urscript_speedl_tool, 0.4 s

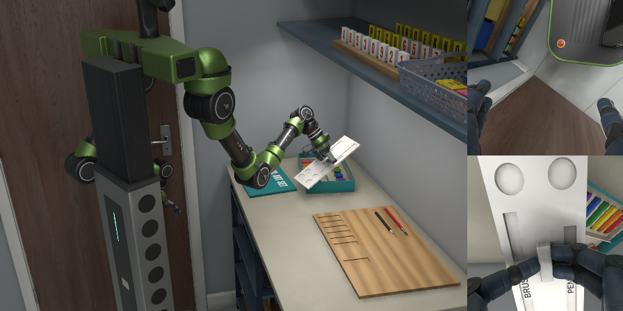R 347 873 1858, 32 88 36, -52 -15 84, 9, tips 0 -13 128, 12 13 130, -12 13 130. L -343 1089 1798, 16 98 14, -75 21 -63, 126, tips 0 75 145, 12 -74 147, -12 -74 147. Base. Camera 1857, -2 41 91, 100 4 0

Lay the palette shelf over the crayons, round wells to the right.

speedl(in_tool([-0.039, 0.103, 0.038, -0.04, 0.48, -0.90]), a=5) # right
rq_move(255) # right
set_thumb([0.000, 0.000, 0.000]) # right
set_index([0.000, 0.000, 0.000]) # right
set_middle([0.000, 0.000, 0.000]) # right
speedl(in_tool([0.000, 0.000, 0.000, 0.00, 0.00, 0.00]), a=5) # left
rq_move(0) # left
set_thumb([0.000, 0.000, 0.000]) # left
set_index([0.000, 0.000, 0.000]) # left
set_middle([0.000, 0.000, 0.000]) # left
set_base([0.000, 0.000, 0.000])
